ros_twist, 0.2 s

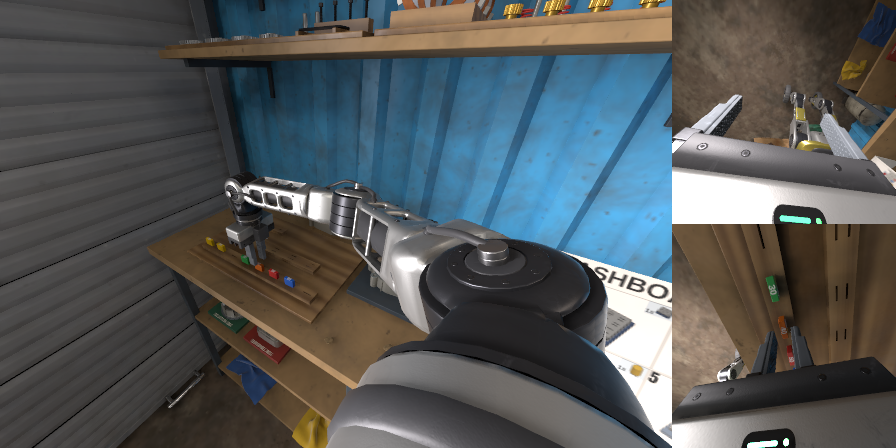R 550 -411 67, 0 0 -100, -1 -100 0, 21. L 340 301 354, 0 0 -100, 0 -100 0, 110. Base. Head -58 32. Camera 87 -76 506, 45 -72 -53, -85 -53 0

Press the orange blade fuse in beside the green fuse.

right_twist: {linear: {x: 0.005, y: 0.002, z: -0.031}, angular: {x: 0.00, y: 0.00, z: 0.00}}
right_gripper: {position: 0.021}
left_twist: {linear: {x: 0.000, y: 0.000, z: 0.000}, angular: {x: 0.00, y: 0.00, z: 0.00}}
left_gripper: {position: 0.110}
cmd_vel: {linear: {x: 0.000, y: 0.000}, angular: {z: 0.00}}
head: {pan: 0.00, tilt: 0.00}
